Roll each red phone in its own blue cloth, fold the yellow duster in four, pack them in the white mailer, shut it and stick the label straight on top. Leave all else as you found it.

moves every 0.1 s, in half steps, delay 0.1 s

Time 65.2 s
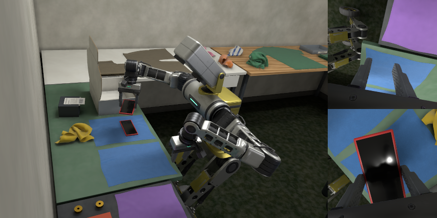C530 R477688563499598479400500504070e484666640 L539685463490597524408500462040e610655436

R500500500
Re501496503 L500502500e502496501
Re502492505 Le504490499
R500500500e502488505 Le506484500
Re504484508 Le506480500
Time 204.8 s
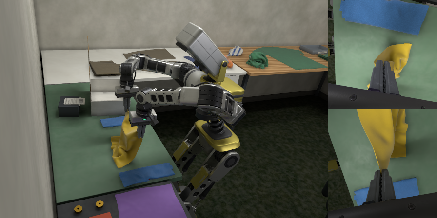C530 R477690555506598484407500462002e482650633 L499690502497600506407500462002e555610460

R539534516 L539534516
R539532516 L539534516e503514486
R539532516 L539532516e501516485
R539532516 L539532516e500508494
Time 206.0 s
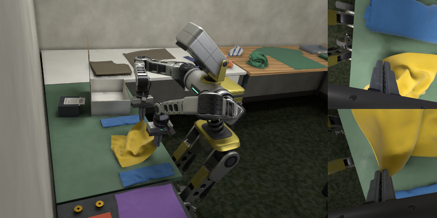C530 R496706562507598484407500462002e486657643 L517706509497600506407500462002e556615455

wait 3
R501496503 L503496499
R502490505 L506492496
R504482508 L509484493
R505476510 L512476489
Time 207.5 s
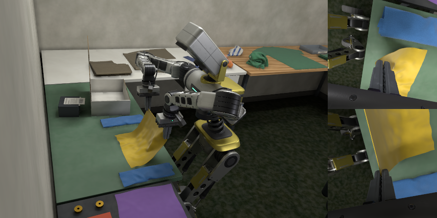C530 R504692568507598484407500462002e488651647 L528692509497600506407500463002e569610451

R520510509 L521512507
R514524507 L514524507e494498504
R507530505 L509530503e489500507
R502530501 L504528501
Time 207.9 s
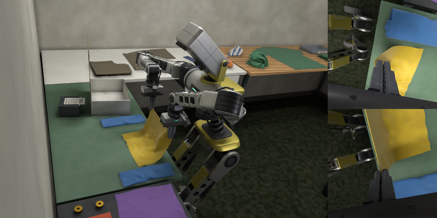C530 R508693570507598484407500462002e488652648 L532693510497600506407500462002e569609452

R500522500 L500522500
R500514500 L500514500
R500506500 L501506498
L501502498
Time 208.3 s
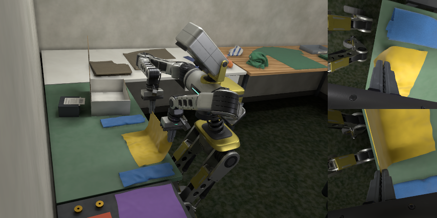C530 R508698570507598484407500462002e489654649 L533698511497600506407500462002e567610452

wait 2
R499500502
hold
R498500499 L496500499
R491500497501500498500 L491500497501500498500
R481500493502500494500 L484500492502500494500
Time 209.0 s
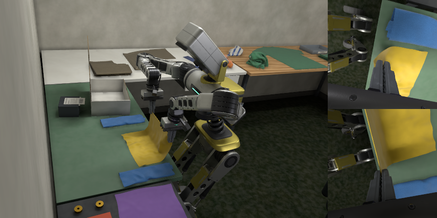C530 R508698570507598484407500462002e489654649 L532699511497600506407500462002e567610452

R471498487503500492500e494494487 L475498487503500492500
R464500483505500491500 L467500484505500491500
R460502481506500489500 L464502483506498489500
R459506483505500487500 L464506483505498487500
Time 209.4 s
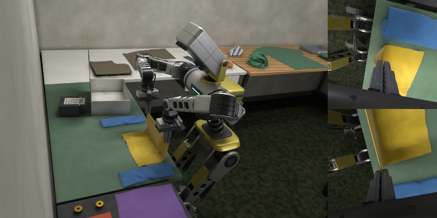C530 R503698567512598486408506462002e487654646 L527698508503600509407506463002e565613451

R459512483505500487500 L465510485505500485500
R459516483507500486500 L465514485505502485500
R462516482507500486500 L466518483505500485500
R464518483507500486500 L467520486507500486500
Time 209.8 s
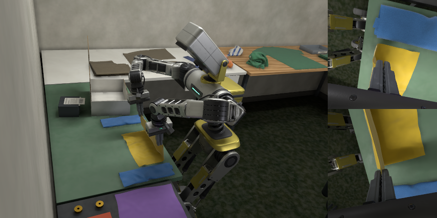C530 R494701564523597490409518463002e485656640 L519700505514598513409517463002e559618451

R465522485508500484500 L469522487508500484500
R467526484506502483500 L471526487506500483500
R471530485506502483500 L472530488506500483500
R472534488509500482500 L474532489507500481500
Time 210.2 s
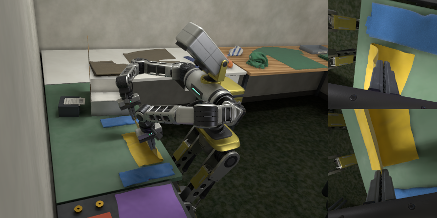C530 R486705560535594495412531464002e482659633 L512705502526595518412531464002e552625453

R472534488509500482500 L476534489509500482500
R475536487506500483500 L477536492508500484500
R476536489506500483500 L479536493506500483500
R480538491507500486500 L482538491506500483500e465540526
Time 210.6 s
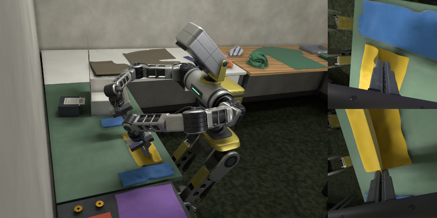C530 R480713557548588500417545466002e481663624 L507713500538589523417545467002e544635456

R484538492507500486500 L484538492505500485500e472538524
R486534493505500487500 L487534495504500489500e477534522
R489524494503500491500 L491524497503500491500
R494514498 L494514498502500494500
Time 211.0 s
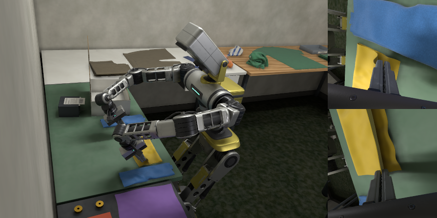C530 R476721555558582504423556469002e480667615 L503721498548583527423555469002e538643461

hold
hold
hold
hold
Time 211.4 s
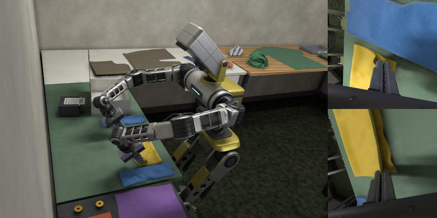C530 R475723555559581505424557469002e481668613 L503723498550582528424557469002e536645463

R500502500501500498490 L500502500500500500490
R498504499500500500510 L500504500500500500510
R500504500500500500506 L500504500500500500506
hold
R500500500500500500503 L500500500
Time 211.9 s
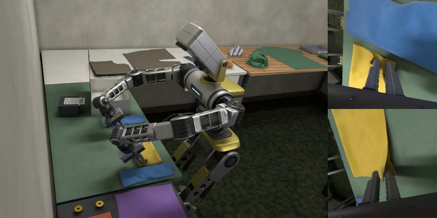C530 R475723555559581505424557469007e481668613 L503723498550582528424557469007e536646463

L500500500500500500505
hold
R501498498500500500506 L500500500500500500505
L500498500
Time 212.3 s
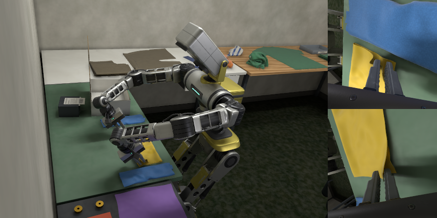C530 R475723555559581505424557469010e481668613 L503723498550582528424557469011e536646463

R498498499 L498496499
R492494497 L492492497
R489488496 L489490496
R485484495 L486486493
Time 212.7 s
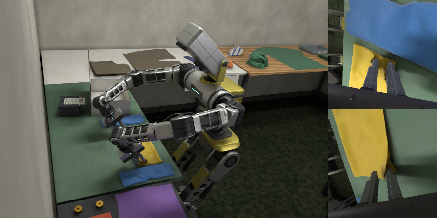C530 R475722555559581505424557469016e480668613 L502722498550582528424557469016e536646463

R484482492500500500503 L484484492500500500504
R486482493499500504500 L485482495499500504500
R487480495497500508505 L487480495497500508508
R491476497494500517500 L491474495494500517500
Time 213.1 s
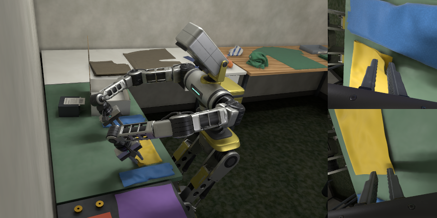C530 R471719553558581505423556469019e480666610 L499719496549582528423556469020e535645464

R494472498489500526504 L494470498489500526504
R498468499487500531500 L498468499487500531500
R498468499487500531500 L498470499487500529500
R498474499489500524500e501476534 L499474497491500524500
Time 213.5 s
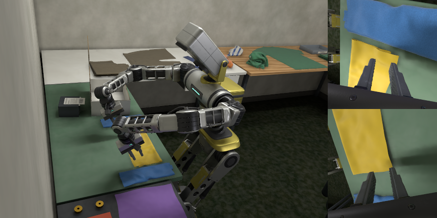C530 R470713553543590499415540466028e480662618 L497713496534592521415540466028e541635460

R498482499492500516500 L498482499494500517500
R500492500 L498490499497500509500
R500498500499500502503 L500498500499500502503
hold
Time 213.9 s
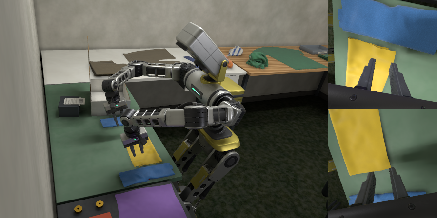C530 R470709553530595493411526464028e480658624 L497709496521596516410526464028e546629457

hold
hold
hold
R503500497501504503500 L503498497499500502500
R509502493501510503500 L509496493499500504500
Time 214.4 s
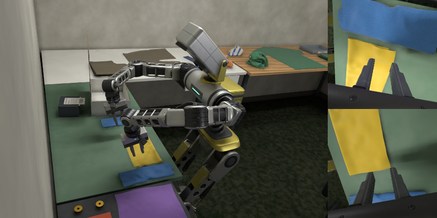C530 R470709553530595493411526464031e480658624 L497709496522596516411526464031e546629457

R517502489501520504500 L515494486500500506500
R522504485501528509503 L519494481501498509500
R526504482503530510500 L524492479500498511500e540480476
R526504480501532509500 L527492478500500511500e543484475
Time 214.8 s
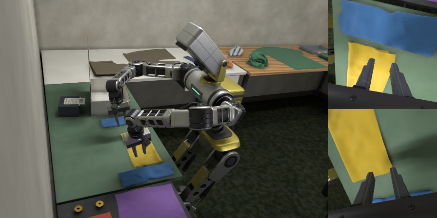C530 R473709550525596490405522477033e480658625 L500708493517597516410522463031e550628453

R527504478500534511500 L527490478500500511500e545500469
R528504480502534511504 L525490477499500510500e548512466
R528504480503532510500 L525490477499500510500
R526504480501532509500 L525492477500500511500
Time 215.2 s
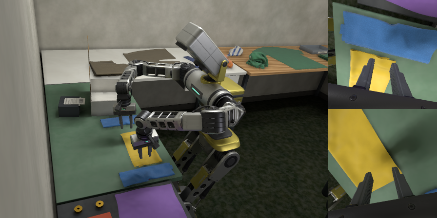C530 R479710546514598487401515501038e480658625 L506706488509598516408514463031e561627447

R526504482500534511500 L527492478500500511500
R528504480500534511503 L527492478500500511500
R528504480501532509500 L525490477499498508500e550512478
R526504482503532510500 L525490477499498508500e553522476
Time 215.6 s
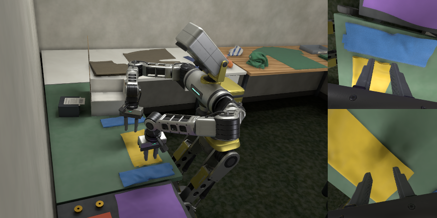C530 R485711542503599486404507526041e479658622 L512704483500599516407506463031e572627441

R525506483504534508500 L524492479499500508500
R522508485502534507500 L523492483500500506500
R517512487501534504500 L519490488
R515514488500534500500 L518492492
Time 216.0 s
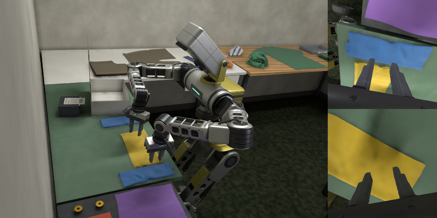C530 R490712538494599488413500549041e479658615 L517702478494599516407500462031e582631437

R515516488500536500500 L517492493500500500500
R513516488500536500500 L517492493
R515514488500534500500 L517492493
R513514488500534500500e501506479 L517492493
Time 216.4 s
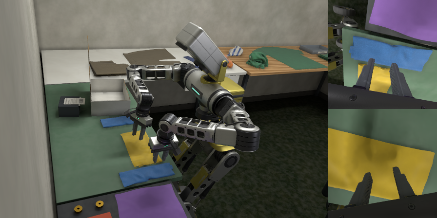C530 R493716535490599490429500571041e479660610 L521700477493598516407500462031e588632436

R515516488500534500500e502508475 L517490493
R515516488500534500500e503508473 L517492493
R512516489500530500500 L515492493
R510516491500526500500 L511492493
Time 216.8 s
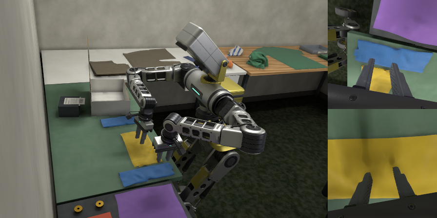C530 R496719533488599493450500586041e479662604 L525698475494598516407500462031e592633436

R506520496500518500500 L508496496
R503522499500508500500
R503522499 L502500501
R501518498
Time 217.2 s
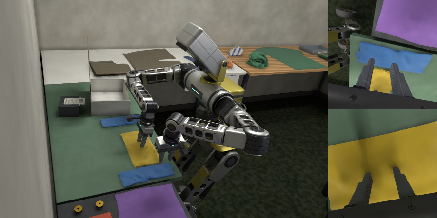C530 R498723531487599495462500593041e480665602 L526697474494598516407500462031e595634435

R500512500
R499510502
hold
R500504500
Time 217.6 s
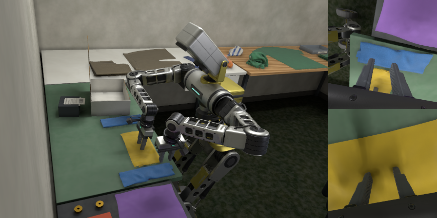C530 R498726531487599495462500592041e481666602 L526697474494599516407500462031e595634435

hold
hold
R500502500500502500493
hold
R500502500500500500500
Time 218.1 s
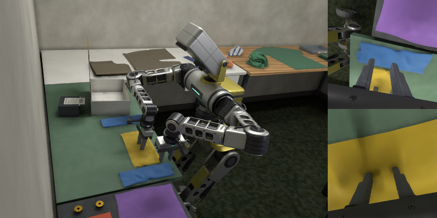C530 R498727531487599495463500593034e481666602 L526697474494599516407500462031e595634435

hold
hold
R500502500500500500494
hold
R500502500500500500494
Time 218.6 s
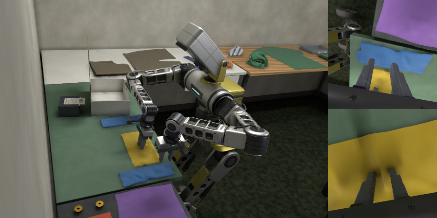C530 R498727531487599495463500593028e481666602 L526697474494599516407500462031e595634435

hold
R500502500500500500494
hold
R500502500500500500494
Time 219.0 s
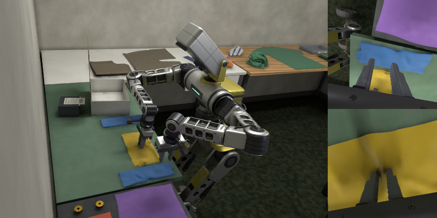C530 R498727531487599495463500593016e481666602 L526697474494599516407500462031e595634435

hold
R500502500500500500497
hold
R500502500500500500497
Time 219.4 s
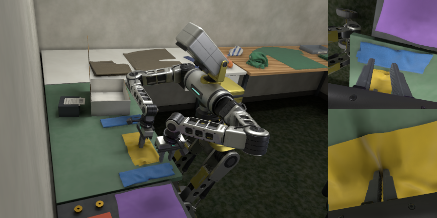C530 R498727531487599495463500593005e481666602 L526697474494599516407500462031e595634435

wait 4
R499502502500500500504
hold
hold
hold
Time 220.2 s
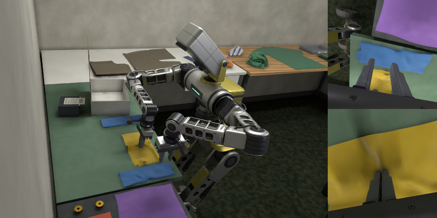C530 R498727531487599495463500593002e481666602 L526697474494599516407500462031e595634435

hold
hold
R500502500500500500510
R500502500500500500507
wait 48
R500502500500500500507
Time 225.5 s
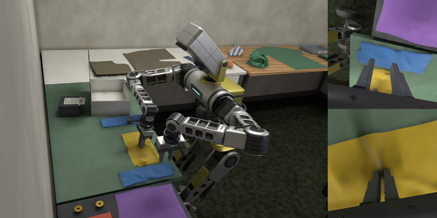C530 R498727531487599495463500593008e481667602 L526697474494599516407500462031e595634435

hold
hold
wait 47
R500502500500500500507
hold
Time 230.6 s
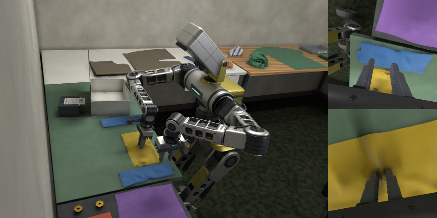C530 R498727531487599494463500593015e481667602 L526697474494599516407500462031e595634435

hold
hold
R499502502500500500507
hold
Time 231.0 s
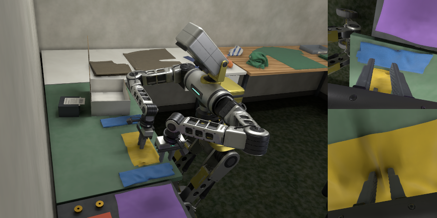C530 R498727531487599494463500593029e481667602 L526697474494599516407500462031e595634435

hold
hold
R500502500502500501507
hold
hold
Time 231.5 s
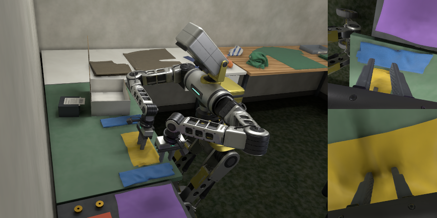C530 R498727531487599495463500593036e481666602 L526697474494599516407500462031e595634435

hold
R500502500500500500504
hold
hold
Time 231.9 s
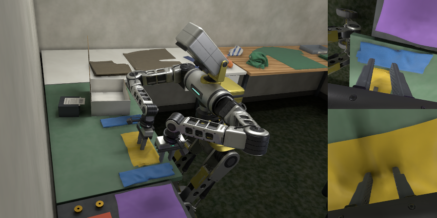C530 R498727531487599495463500593040e481666602 L526697474494599516407500462031e595634435

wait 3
R498498499
R498492499
R500486500
R499480504
R492478516501500498500
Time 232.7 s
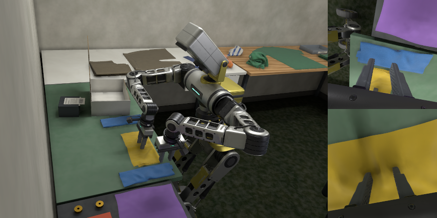C530 R498725531487599495463500593040e480666602 L526697474494599516407500462031e595634435

R485480535502500494496
R477486558503500491500
R469488574504500489497
R467488580504500489500
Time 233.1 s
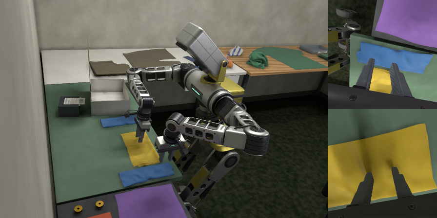C530 R494721541492600497463500593033e479663610 L526697474494598516407500462031e595634435

R468490578504500489500
R475494559505500491500
R484496539504500495500
R493498519501500496500
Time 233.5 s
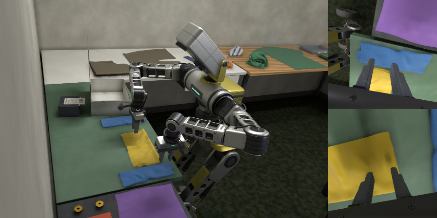C530 R488719556499600499463500593033e481661627 L526697474494598516407500462031e595634435

hold
hold
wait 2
R499504502
R497510503
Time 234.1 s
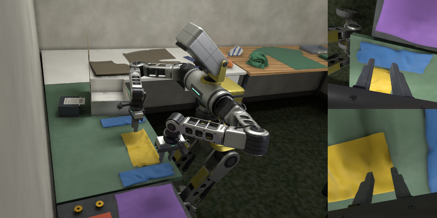C530 R488719557500600500463501593033e481661629 L526697474494599516407500462031e595634435

R495518507496500499500
R497522509494500498500
R497524508494500498500
R497522508496500499500
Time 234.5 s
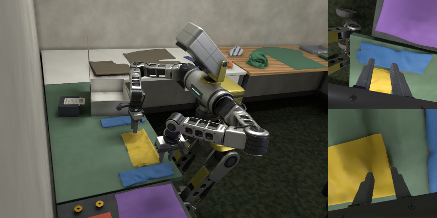C530 R487721558501600498463502593033e482663632 L526697474494599516407500462031e595634435

R498518506
R499512502498500499500
R500510500
R500508500
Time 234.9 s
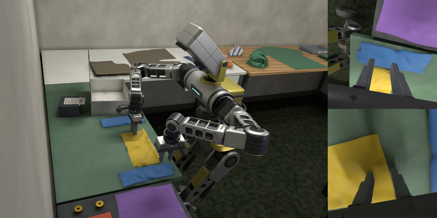C530 R487726559502600495463505593033e483665634 L526697474494599516407500462031e595634435

R499506502
R500504500
hold
hold
R500502500500500500495
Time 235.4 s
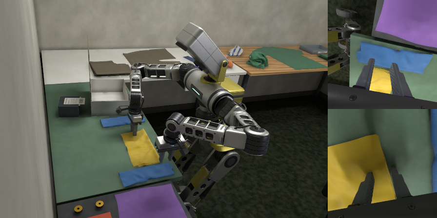C530 R487727559502600495463505593033e484665634 L527697474494599516407500462031e595634435

hold
hold
hold
R500502500500500500494
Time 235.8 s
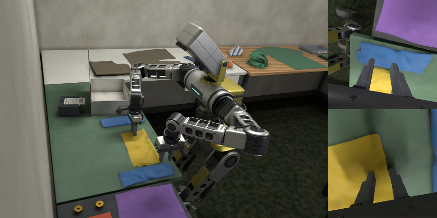C530 R487727559502600495463505593028e484665634 L527697474494599516407500462031e595634435

R501502498
R501502498500500500497
R501502496
R501502496500500500495
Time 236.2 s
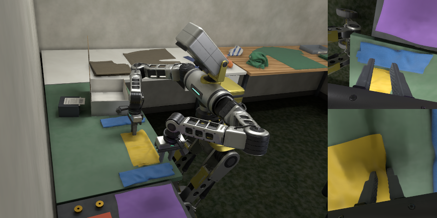C530 R487727559502600495463506593020e484665634 L526697474494599516407500462031e595634435

R501502496
R501504496502500501496
R501502496
R501502496500498500496
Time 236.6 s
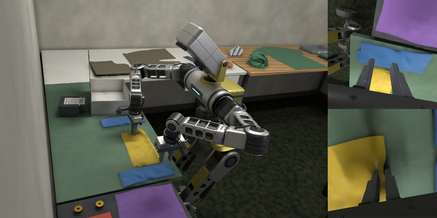C530 R487727558502600495463505593011e483665633 L527697474494599516407500462031e595634435

R501504496
R503504497500500500497
R504504495
R504504495
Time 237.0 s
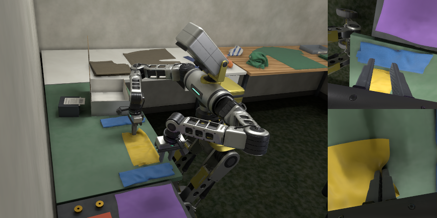C530 R487727558502600495463505593003e483666632 L527697474494599516407500462031e595634435

R502504494
R502504494
R503504497501500498504
hold
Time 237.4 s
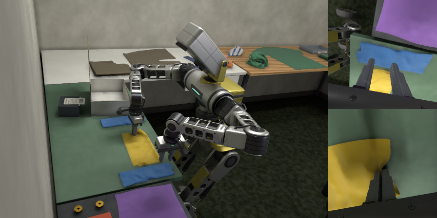C530 R488727557502600495463505593003e483666631 L527697474494599516407500462031e595634435

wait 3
R501500498
R501494498502500501500
R501484496504500501500
R503476497506500502500e493484489
